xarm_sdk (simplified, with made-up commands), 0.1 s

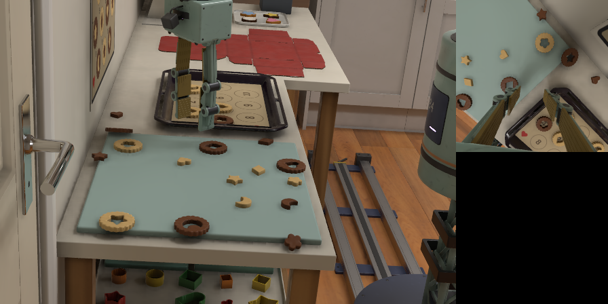R 688 175 867, -2 -2 -100, 61 -79 0, 67. Camera 685 1638 1399, -4 -92 -39, -100 2 7
arm.set_servo_cartesian([688.4, 175.3, 866.8, 179.8, 2.0, 37.8])
arm.set_gripper_position(323)

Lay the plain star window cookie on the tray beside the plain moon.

arm.set_servo_cartesian([704.0, 229.2, 866.8, 180.2, 0.9, 35.8])
